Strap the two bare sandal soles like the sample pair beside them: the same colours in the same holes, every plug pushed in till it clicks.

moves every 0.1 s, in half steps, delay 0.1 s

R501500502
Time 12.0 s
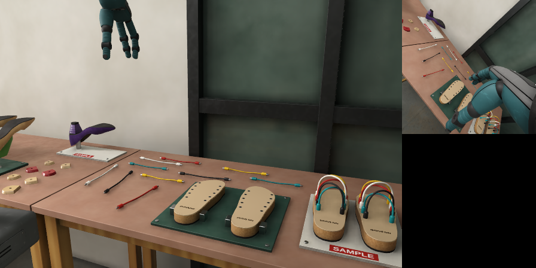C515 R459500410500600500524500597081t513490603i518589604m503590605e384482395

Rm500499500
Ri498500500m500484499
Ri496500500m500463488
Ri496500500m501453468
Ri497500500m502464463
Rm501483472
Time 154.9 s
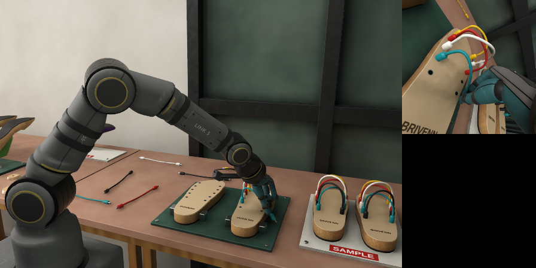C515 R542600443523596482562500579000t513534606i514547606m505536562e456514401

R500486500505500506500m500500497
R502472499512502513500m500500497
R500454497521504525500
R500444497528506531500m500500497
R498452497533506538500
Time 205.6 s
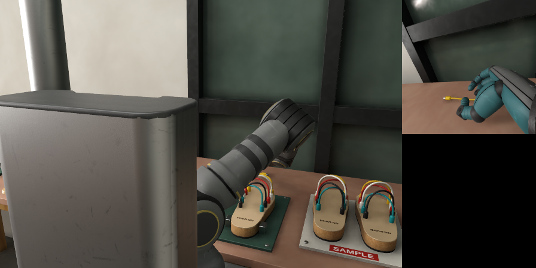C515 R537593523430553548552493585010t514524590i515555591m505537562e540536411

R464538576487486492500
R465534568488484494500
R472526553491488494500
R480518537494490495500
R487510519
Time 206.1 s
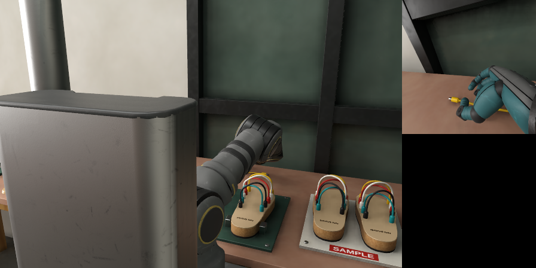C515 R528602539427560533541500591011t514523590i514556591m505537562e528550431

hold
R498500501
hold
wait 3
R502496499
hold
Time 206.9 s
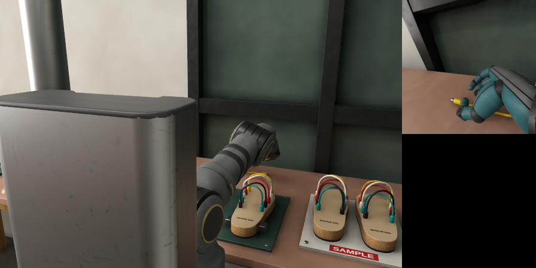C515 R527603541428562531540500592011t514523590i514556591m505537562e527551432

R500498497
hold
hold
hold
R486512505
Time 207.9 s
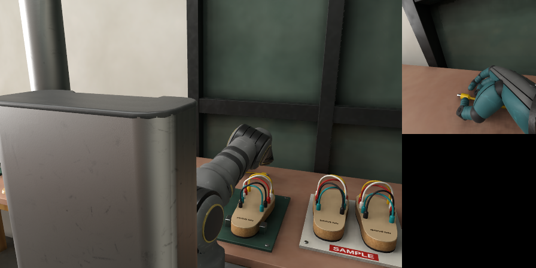C515 R522610543428562531540500592008t514525591i515554591m505537562e525555433

Ri500495500
R497508500i500495500
Rt500501500i500495500
Rt500502500i500499500
Rt500499500i500499500
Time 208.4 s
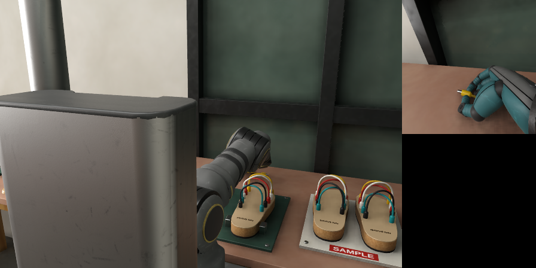C515 R521611543428562532540500592002t514528591i515549592m505537561e525556434

Rt501507496i502491495m500500499
Rt502515491i504484490m500500498
R499504498t503520488i505480486m500500497
R499488498
R499470498t503520488m500500497
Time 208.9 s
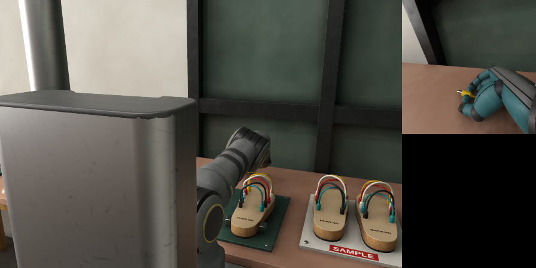C515 R521611543428562531540500592000t515529590i516547591m505537559e525556434

R499452498
R502448499t502517490i503484489m500500497
R502462499t502513493i503487492
Rt501510495i502490494m500500498
Rm500500498
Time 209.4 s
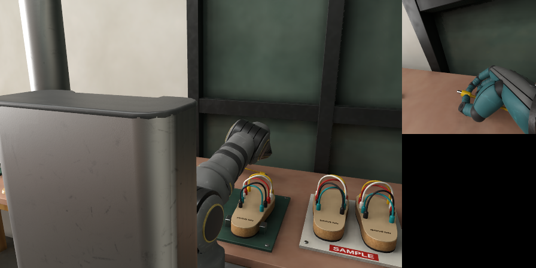C515 R521603543428562531540500592000t515529590i516547592m505537555e525551433

Rm500500498
hold
hold
hold
hold
R504480499501500494500t502512494i502489493m500501499
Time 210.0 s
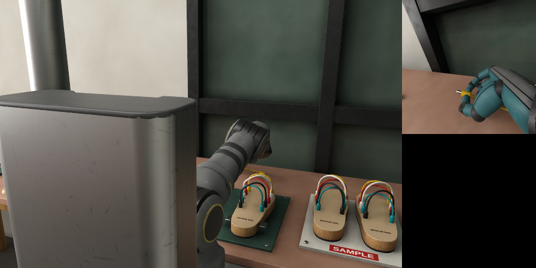C515 R521603543428562531540500592000t514529590i516547592m505537553e525550433

R508456497501498487500t502513493i502487492
R511418494499496478500
R512396489499492471500
R502396476499490461500
R489414461499488451500
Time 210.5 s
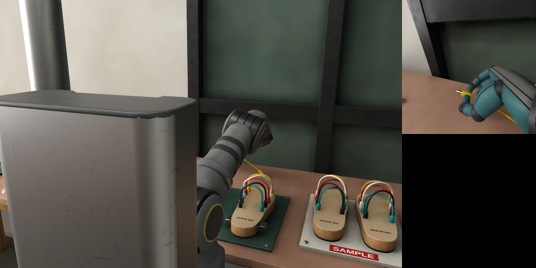C515 R523591542434569530538496593001t514529590i515546592m505538552e522543431

R470442443498488444500
R457466432498486440500t502516491i503485490
R450482422498486437500t503519489i504483488
R447490422498484437500t504521486i505481485
R448492419498484437500t504523484i505479483
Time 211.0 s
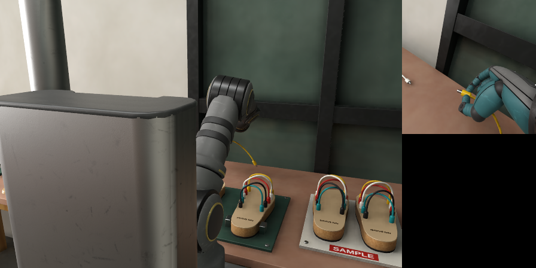C515 R518580530465590525525483595000t514529590i516546592m505538552e512521420

R446494420497484438500t504525481i506477480
R450494422498486440500t504526480i506477479
R452496428497488442500
R458496436499490451500
R465496446497492462500
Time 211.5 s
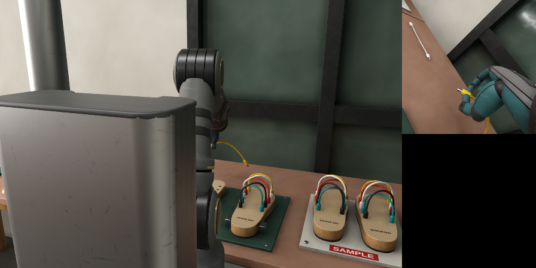C515 R507579512511597523502476597000t515530590i515547592m505538552e492507403

R471496454499492471500
R474498457498494474500
R474500457498494474500t503522484i505479482
R471502454498496474500t502518488i504482487m500501498
R473504453498498474500t502514491i504485490
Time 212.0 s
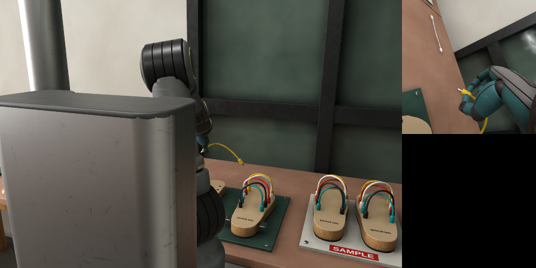C515 R502578502530593524493477597000t515530590i515547592m505538552e482506396

R476510458498500467500i503485490m500500499
R485522469498500454500t502517489i504483488m500499501
R491534477499500441500t502516491i504485490
R496542481497500435500t502513493i503487492m500500501
R498546484498500440500t501513493
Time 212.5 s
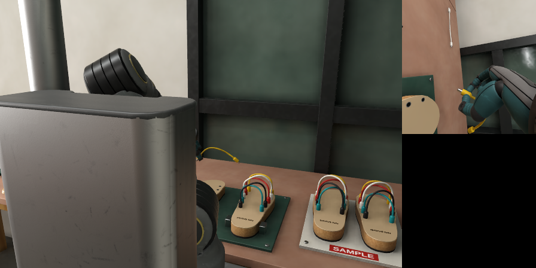C515 R498583493559578524485482597000t515529590i515546592m505538552e451518390

R499550486498500447500
R503546490497500462500
R504538495499500478500
R503524498
hold
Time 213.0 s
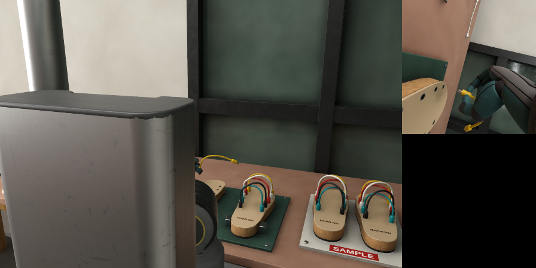C515 R498591491580556523480489597001t514529591i516546592m505538552e434539390

hold
hold
hold
hold
R503500500
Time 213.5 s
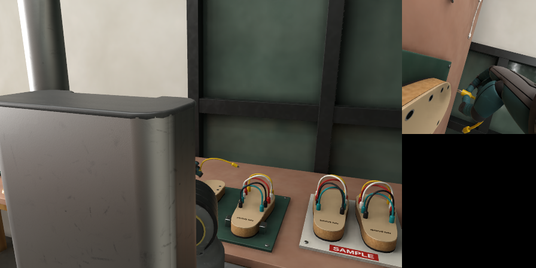C515 R498592491580556523480489597001t514529591i516546592m505538552e434540390

hold
hold
hold
hold
hold
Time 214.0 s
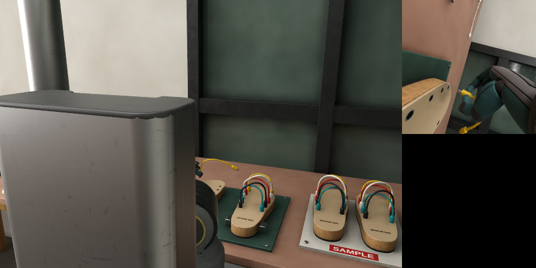C515 R498592491580556523480489597001t514529591i516546592m505538552e434540390

R501508502500500493500
R500516503497500485500
R498520504496500481500
R500520503497500482500
R500520500499500488500
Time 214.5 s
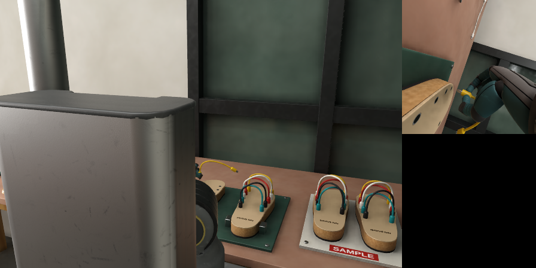C515 R498594491584550522479491597001t514529591i516546592m505538552e432545390

R502516499
R502514499
R502512499t502515492i503486491
Rt503513493i503488492
R503506500t503516491i503485490
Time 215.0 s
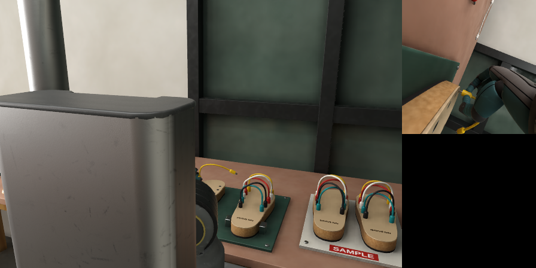C515 R498598491586546522479493597000t514529590i516546592m505538552e430551390

Rt504519489i504483488
Rt504521486i505481485
Rt505523484i505479482
Rt505525482i506477480
Rt505526481i506477479
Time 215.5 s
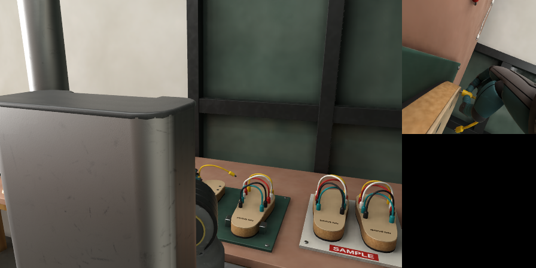C515 R498598491586546522479493597000t514529590i516546592m505538552e430551390

hold
R503504500
R503506498
R503510498
R503514498
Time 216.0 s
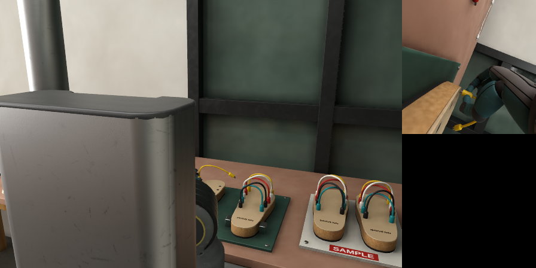C515 R498598491586546522479493597000t513530590i515547592m505538552e430551390

R503516498
R503514498
R503512498
hold
hold
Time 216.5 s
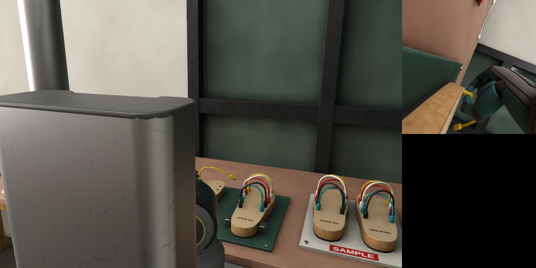C515 R498600491586546522479492597000t512531590i515547592m505538552e429553390

hold
hold
hold
hold
hold
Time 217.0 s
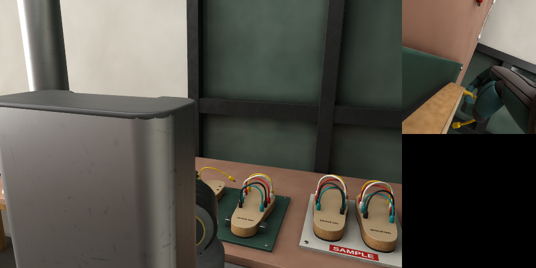C515 R498600491586546522479492597000t512531590i515547592m505538552e429553390

hold
hold
hold
hold
R502504499t507522484i506477481e504490505
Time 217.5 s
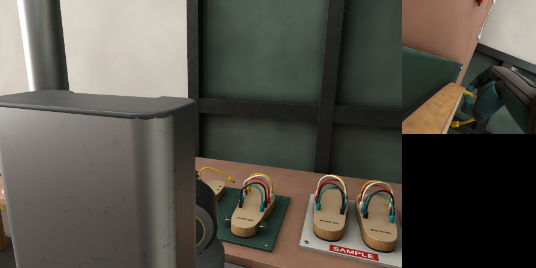C515 R498600491586546522479492597000t512531590i515547592m505538552e429553390

R501500502t504511494i503488493e503484500
Rt500499500i500499500
R500498500i500501500
R490494497t499499500i500502500
R478484494498500501500t500499499i500502499
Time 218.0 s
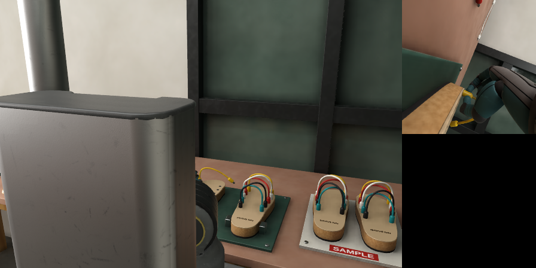C515 R498599491586546522479493597002t512529591i515549593m505538552e430550390

R467462492498504511500t500497499i500503499
R465438493497506522500t501494500i499507500m500499504
R474428495496508528500t502496501i499506500m500499505
R486432498494508529500m500500505
R496456498495506521500m500500505
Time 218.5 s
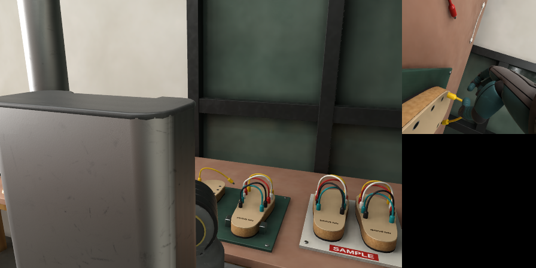C515 R491589489580557518483493598010t513524590i514555592m505537556e446522388

R500478500498504511500m500500505
hold
Ri500499500m500500503
R503500500t501500500
hold
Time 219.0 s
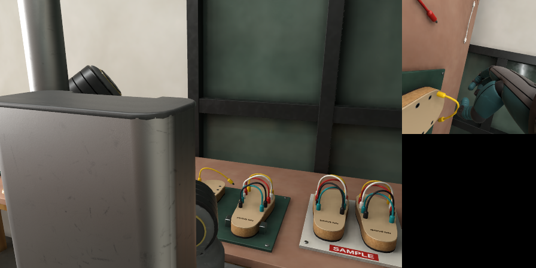C515 R490585489577562516486493599010t514524591i514556592m505537562e451518388

hold
hold
R506502501
hold
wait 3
Rt500498503i499504504
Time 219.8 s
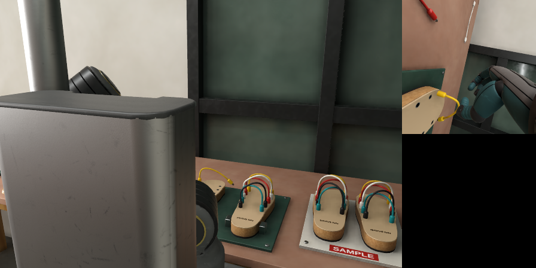C515 R491586489577562516486493599010t515524591i514555592m505537562e451518388

Rt500489510i498514511
Rt499476513i498526512
Rt500471510i500526508
Rt499476503i501519501
Rt499487499
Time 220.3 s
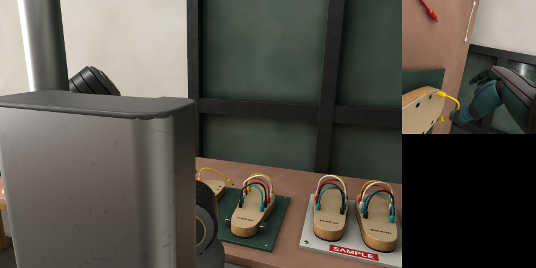C515 R491586489577562516486493599054t514495605i513586605m505537562e451518388

hold
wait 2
R507498500498500504500t500504501i500491501
R516496501499502508500t500510501i500486501
R526494501498502514500t499512501i499485501
R534492502497504520500t499513500i499487500
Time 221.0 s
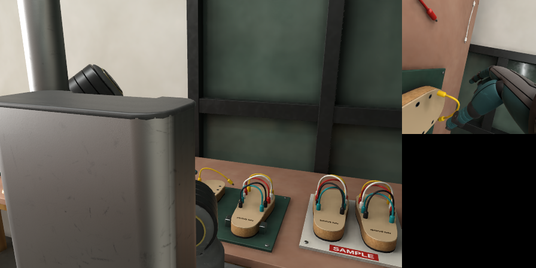C515 R491586489575564515486493599052t513494604i513580605m505537562e452517388

R538492502495504521500t500511500i500487500
R542490504497504522500t500511500i500488500
R541490502497504522500t500511500i500488500
R541490502497502522500t500510500i500490500
R541492502495504524500t500509500i500495500
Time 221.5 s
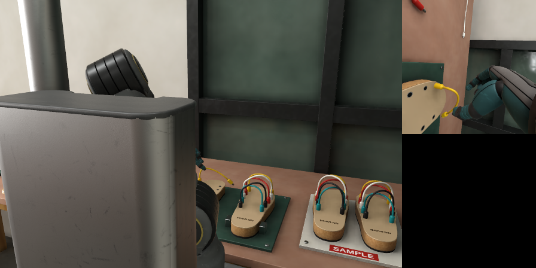C515 R499584489565575511490494599025t513512605i512561605m505537562e464510391

R542494504495504524500t500510500i500496500
R544496502495504524500t500504499i501493499
R544498502497502522500t502519494i504478492m500500498
R541500502495504521500t500503500i499500500m500499500
R538502502495504521500t501514496i501490496m500500499
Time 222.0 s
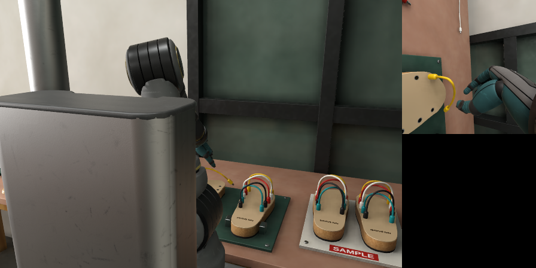C515 R507584490551585507493496600005t513525604i514547604m505537562e480505392

R536502501497504520500t499495502i497511503m500500501
R534502502497502520500
R531502502497502517500
R530502503497502517500
R528502501498502514500
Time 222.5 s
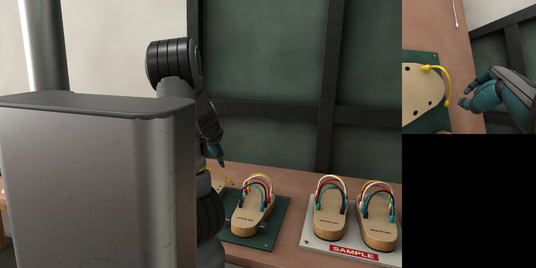C515 R514584490539592503496499600005t513527604i513552605m505537562e487505394

R527506500498502514500
R521518502498502511500
R516528501499502508500t500499500
R508534501
R504530499
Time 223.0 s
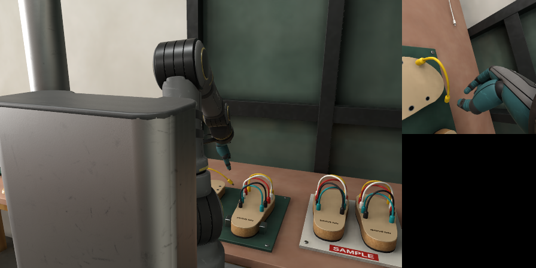C515 R519587491530595501498500600007t513526604i513553605m505537562e489505397

R502518499
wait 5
R500500500
hold
hold
hold
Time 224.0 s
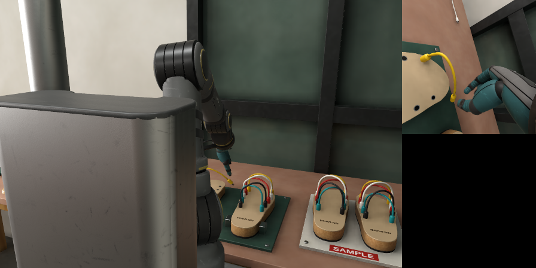C515 R519591490529596500498500600007t513525604i513553605m505537562e489506399

R500510500
R498518501
R497526502
R496524501t500502500i500499500
R493522500t500504500i500497500
R493516500500498500500
